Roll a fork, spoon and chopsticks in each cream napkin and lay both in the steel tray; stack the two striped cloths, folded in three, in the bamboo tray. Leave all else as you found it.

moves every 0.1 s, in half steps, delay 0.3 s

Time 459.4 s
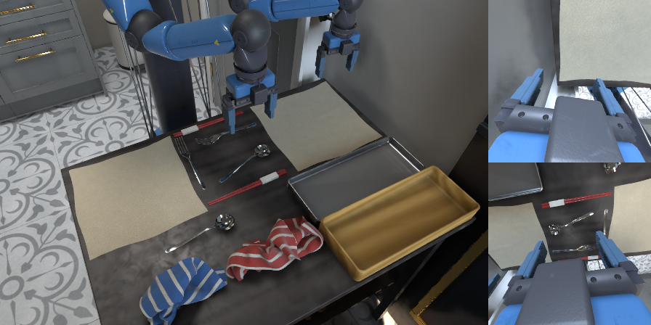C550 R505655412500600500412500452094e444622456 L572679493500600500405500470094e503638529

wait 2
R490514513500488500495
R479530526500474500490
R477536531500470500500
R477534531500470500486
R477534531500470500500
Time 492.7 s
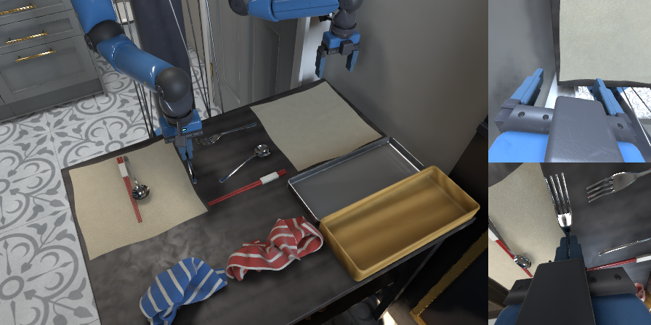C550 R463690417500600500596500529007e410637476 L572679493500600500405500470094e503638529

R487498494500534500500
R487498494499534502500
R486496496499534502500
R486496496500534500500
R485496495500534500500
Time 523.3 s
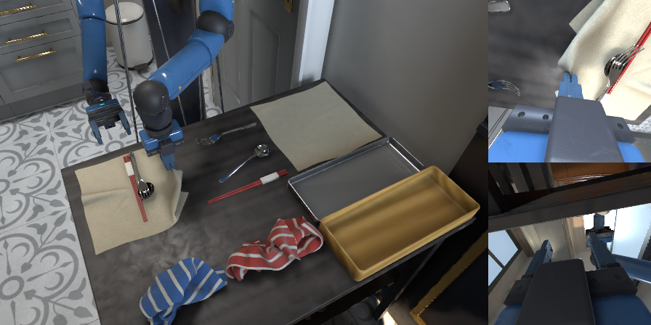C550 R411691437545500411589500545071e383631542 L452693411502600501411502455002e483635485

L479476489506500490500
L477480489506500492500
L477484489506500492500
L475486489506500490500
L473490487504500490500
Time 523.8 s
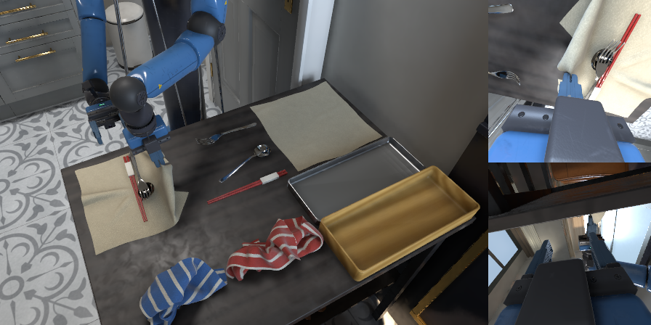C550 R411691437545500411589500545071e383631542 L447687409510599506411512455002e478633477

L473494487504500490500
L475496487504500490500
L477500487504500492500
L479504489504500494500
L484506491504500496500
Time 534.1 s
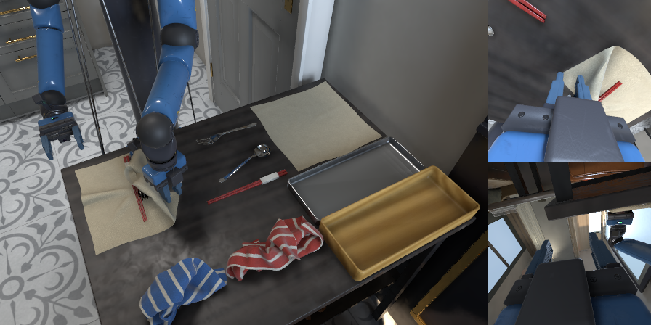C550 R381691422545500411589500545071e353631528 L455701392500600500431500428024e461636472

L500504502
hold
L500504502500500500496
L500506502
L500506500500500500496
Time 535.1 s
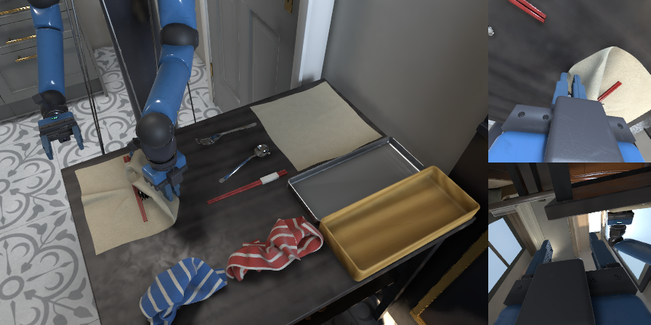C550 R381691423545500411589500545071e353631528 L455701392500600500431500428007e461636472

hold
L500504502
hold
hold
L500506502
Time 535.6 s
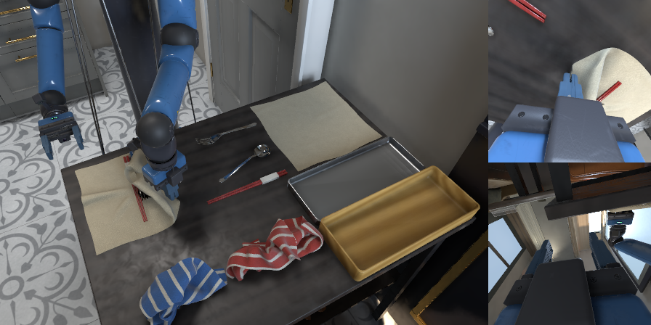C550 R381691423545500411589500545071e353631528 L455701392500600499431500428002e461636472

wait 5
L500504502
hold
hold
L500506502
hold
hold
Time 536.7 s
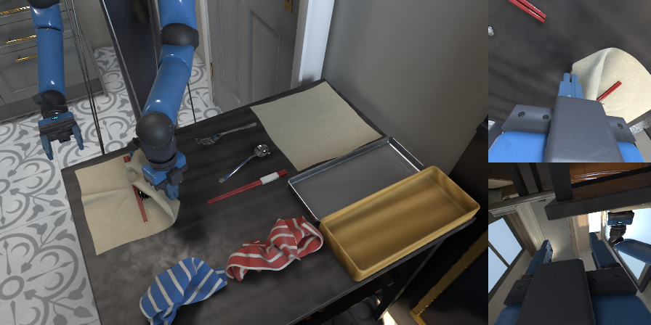C550 R381691422545500411589500545071e353631528 L455701392500600499431500428002e461636472

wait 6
L500504502
hold
L500506500
hold
hold
hold
L500504502
hold
hold
L500506502
hold
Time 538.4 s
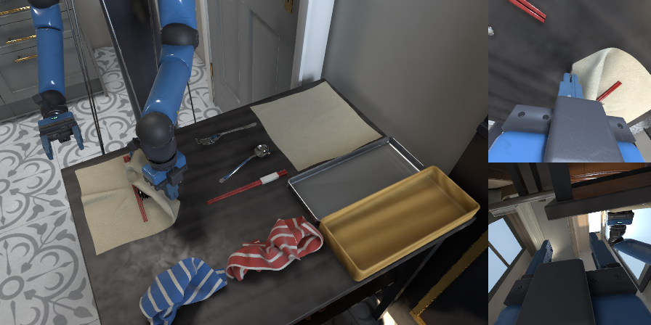C550 R381691422545500411589500545071e353631528 L455701392500600499431500428002e461636472

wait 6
L500504502
hold
L500506500
hold
hold
hold
L500504502
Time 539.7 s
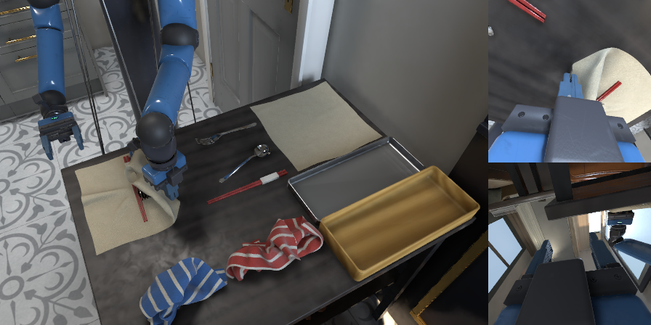C550 R381691422545500411589500545071e353631528 L455701392500600500431500428002e461636472

hold
hold
L500506502
hold
hold
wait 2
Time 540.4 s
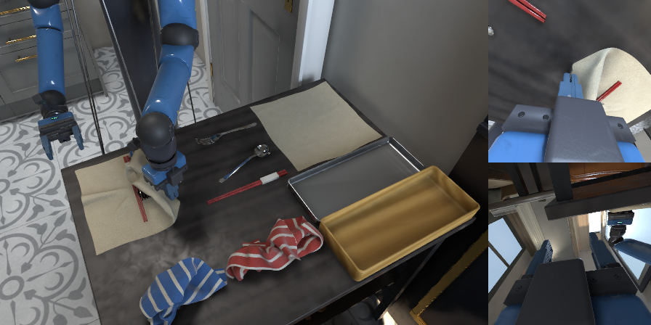C550 R381691422545500411589500545071e353631528 L455701392500600499431500428002e461636472

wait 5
L500492498
L500484496502498500500
L498480494
L496478494502496500500
L496476492504494500500
L493476488504492498500
L491478484504490496500
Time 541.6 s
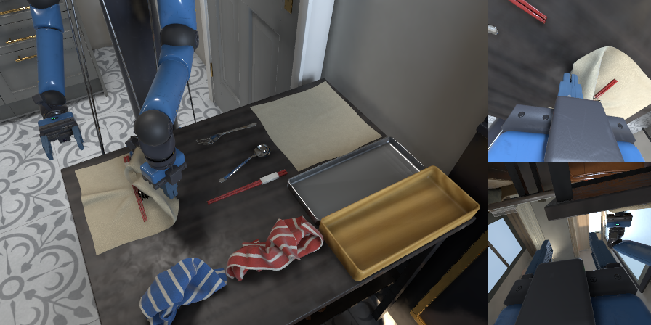C550 R381691422545500411589500545071e353631528 L455697391500600500432500427002e460636471

L491480484506488496500
L491480482506486496500
L489482483506488496500
L487486481506488496500
L487490479506488496500
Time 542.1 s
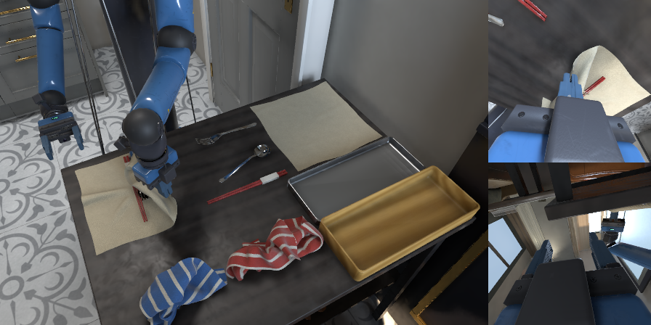C550 R381691422545500411589500545071e353631528 L453691388503600505439506421002e459634465

L487494477506488498500
L487496475506488498500
L485496475506488496500
L485498477506488496500
L485502479506490498500
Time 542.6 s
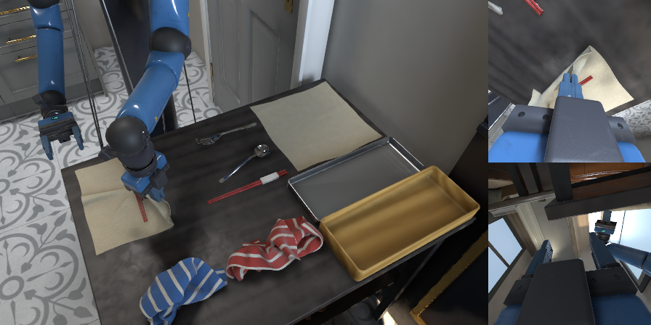C550 R381691422545500411589500545071e353631528 L450688382505599511449512415002e457631456

L485506479506490498500
L485510479506488498500
L485512479504488498500
L485512481504490498500
L485512483504492498500
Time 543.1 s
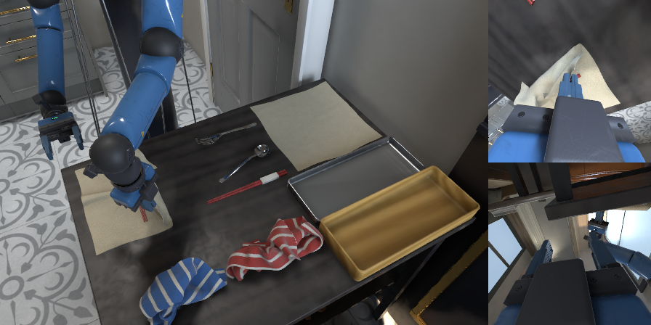C550 R381691422545500411589500545071e353631528 L446689376507598517458518411002e454626445

L487514485504494498500
L489516487504494498500
L491516488
L491516488502498500500
L491516490502498500500
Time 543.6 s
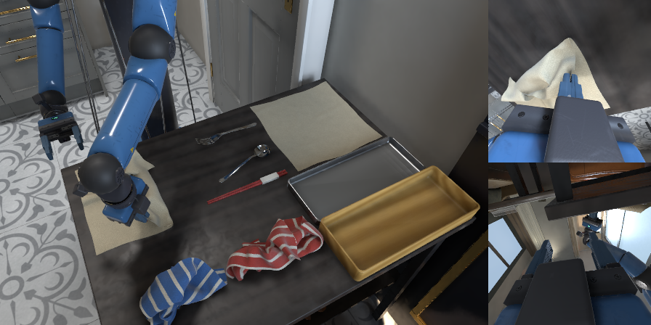C550 R381691422545500411589500545071e353631528 L441693371508597523467524409002e452619435

L492514492502496500500
L496510494
L498504496
L498502500500500500500
hold
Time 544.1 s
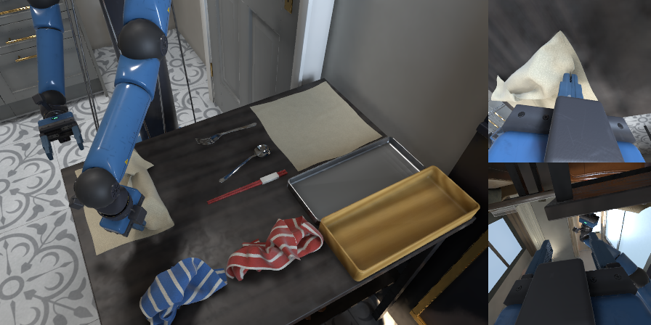C550 R381691422545500411589500545071e353631528 L439698368508596525470526408002e449612427

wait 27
L500498500500500500524
hold
L500500500
hold
hold
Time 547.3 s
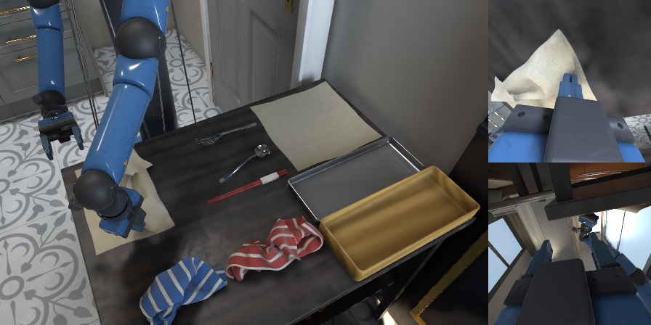C550 R381691422545500411589500545071e353631528 L439698368508596525470526408002e449610425

hold
hold
hold
hold
hold
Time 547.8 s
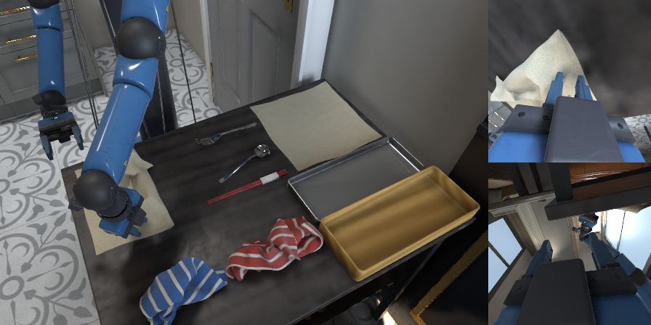C550 R381691422545500411589500545071e353631528 L439698368508596525470526408026e449610425

L500482496498504500500
L498464492494506500500
L496458496492508502500
L498464506494512502500
L501474520494520504500
L504484534494526504500
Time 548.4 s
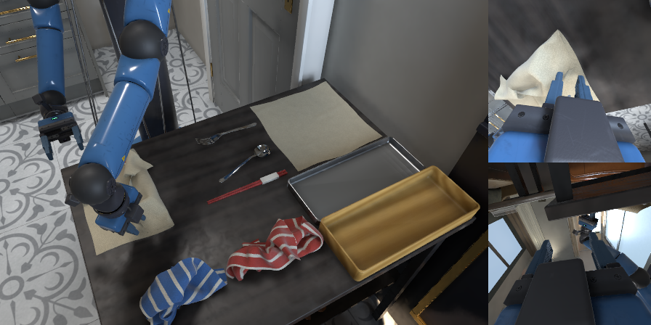C550 R381691422545500411589500545071e353631528 L439693367508597522467523408026e449613428

L506490544496528504500
L507492550496530504500
L509494554496532506500
L509496554496532506500
L507496552496532504500
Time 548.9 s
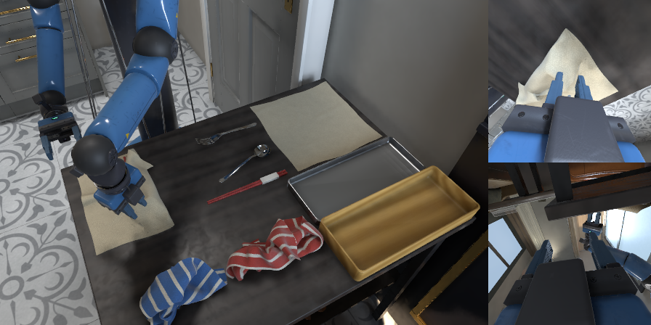C550 R381691422545500411589500545071e353631528 L439687374508599515447517417026e451624442

L507494552496532504500
L507494552496532506500
L507494552496532506500
L507494552496532504500
L507496552496532504500
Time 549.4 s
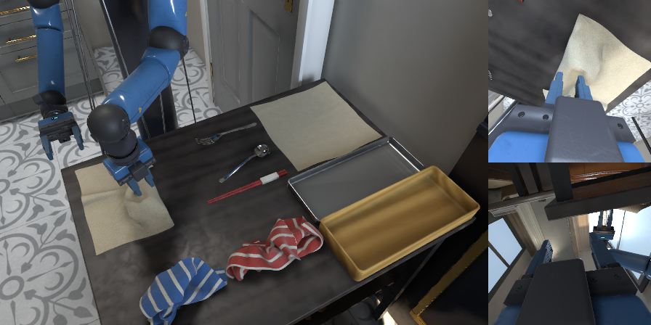C550 R381691422545500411589500545071e353631528 L441686389506599508424510436026e455633460

L507496552496532506500
L507494550496532506500
L505494548496530504500
L504496542498526504500
L504498528498516502500
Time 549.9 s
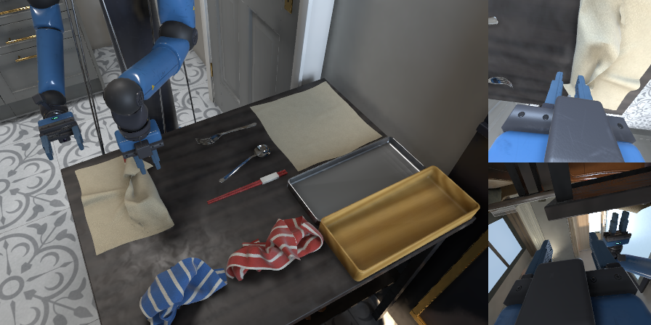C550 R381691422545500411589500545071e353631528 L443684402503600503409504460026e459637477

L503498514498508500500
L500500504500504500500
hold
L500500500
hold
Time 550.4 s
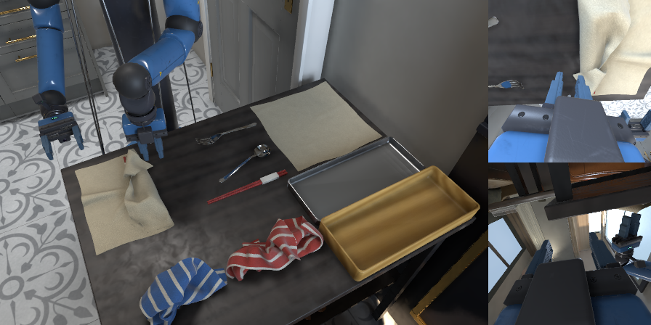C550 R381691422545500411589500545071e353631528 L444683411501600500402500479026e462638488

L500500502500500502500
L500508506497500514500
L501516510494498528497
L501516514492498534500
L501516514492498534500
L501516512492496532500
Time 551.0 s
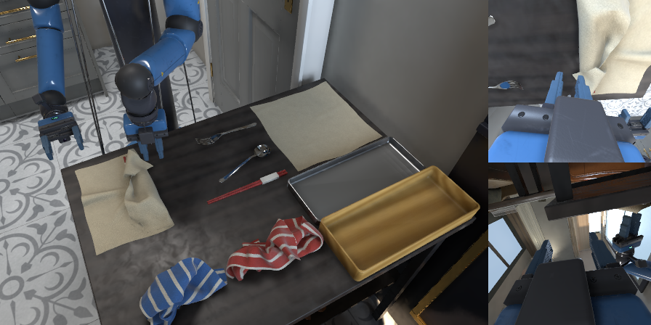C550 R381691422545500411589500545071e353631528 L444684412496600499402496479026e462638490

L499514512492496532500
L499514512492498532500
L501514512492498532497
L503514512492498532500
L503514514492498532500
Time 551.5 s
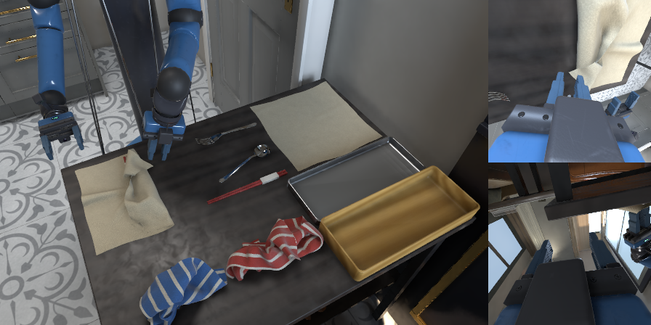C550 R381691422545500411589500545071e353631528 L444689415465593491409464478023e461637500

L501512512494498530500
L498512508493498526500
L496512504495498518500
L492514502499500510500
L490512499
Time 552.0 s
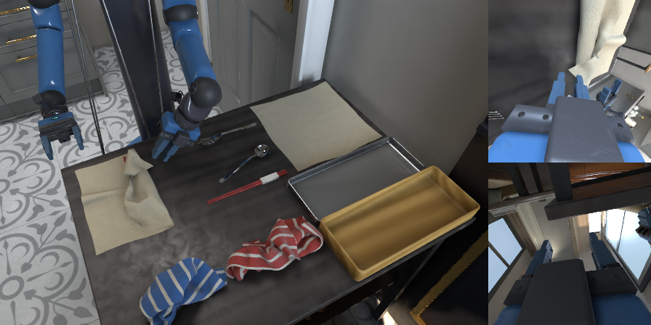C550 R381691422545500411589500545071e353631528 L444692419438577484425436481020e457636504

L488510497500500500500
L484508497
L482504497
L482500495
L480500495
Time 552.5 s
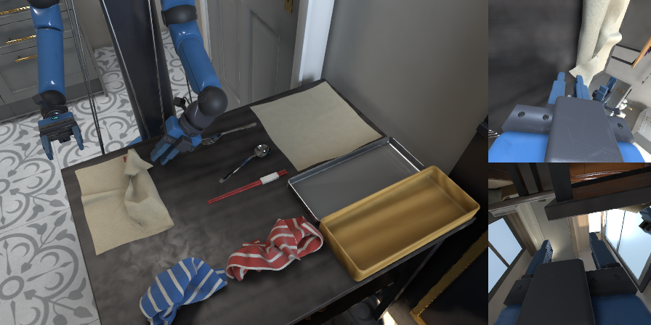C550 R381691422545500411589500545071e353631528 L442696419431570482432429482020e457636503

L482500495
L484500497
L488498497
hold
L498500500
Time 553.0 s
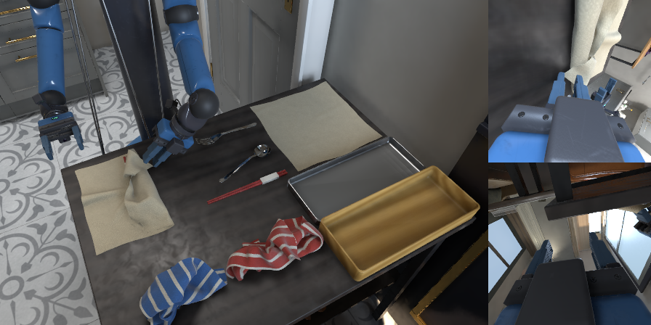C550 R381691422545500411589500545071e353631528 L437696418432571482432429482020e458636504

hold
L500500500
hold
hold
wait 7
L496500498
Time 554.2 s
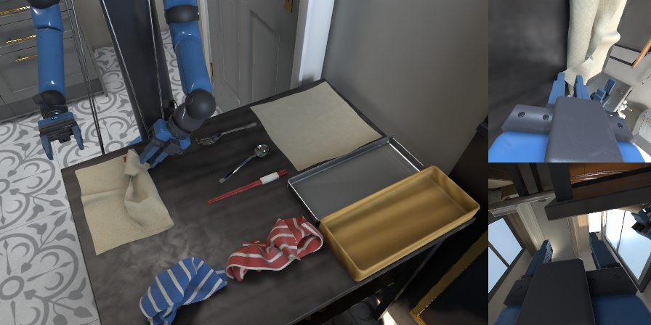C550 R381691422545500411589500545071e353631528 L435696417432571482432429482020e458636504

L492500496
L494500496
hold
hold
L500500500
L500500500500500500480
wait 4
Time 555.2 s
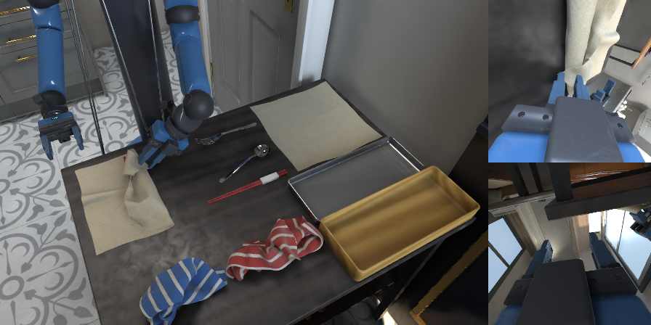C550 R381691422545500411589500545071e353631528 L434697417432571482432429482020e459636503

hold
hold
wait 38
R500488502500500500497 L504484500501498490500
R498474502 L508468500505496482500
R498470504 L510464495507494478500
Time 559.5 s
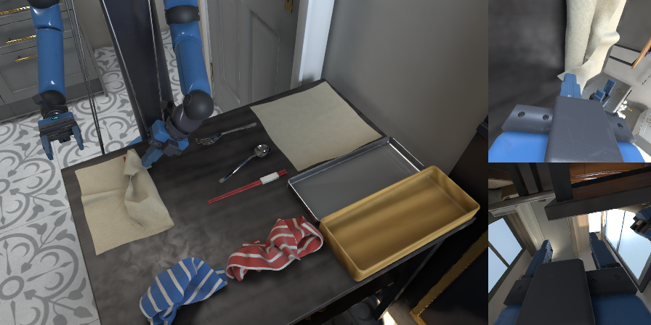C550 R381691422545500411589500545071e353631528 L434697417432571482432429482000e459636503

R498470504 L507468490507494476510
R498470504500500500497 L501476474509494475508
R498470502 L494482460511492475511
R498472502500500500497 L491484448511490475500
R498472502 L489486443511488475510
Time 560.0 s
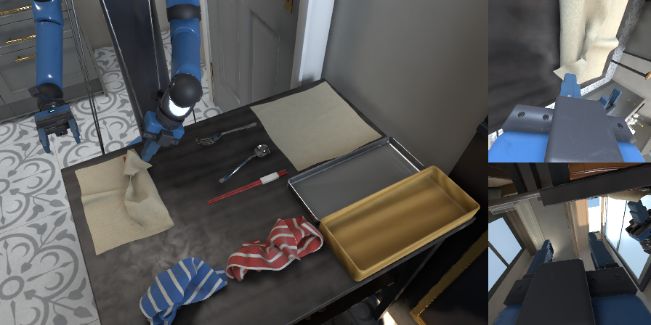C550 R381684423545500411589500545065e353629533 L436689415447583483421444475000e460636505

R496470504500500500497 L489488441511488473500
R496470504 L489488443509490473511
R498472504500500500497 L487490443509490475500
R498470504 L485494441509490477500
R498472504500500498497 L481502437509494481500
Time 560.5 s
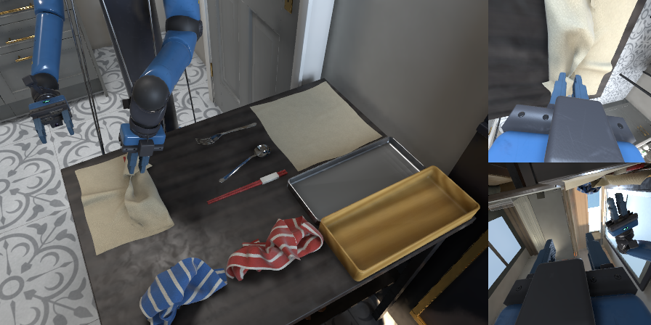C550 R380676424545500411589500545059e355626539 L433685400470595488413468462022e462638488

R498478502 L476508433507498486500
R500486500498500500497 L472514431505498488500
R500490500 L470518430505500488500
R500496502500498500497 L470520430503500490500
L470518430504500492500
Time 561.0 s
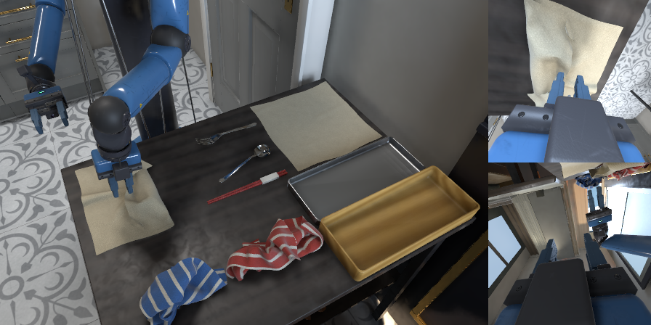C550 R380669425545500411589500545050e356624543 L428686382488599494412487455023e456634465

R500500500500500500497 L472516435504500492500
L475514443504500492500
R500500500500500500497 L484510463502500494500
L493504482
R500498502500500500497 L498502496500500500500
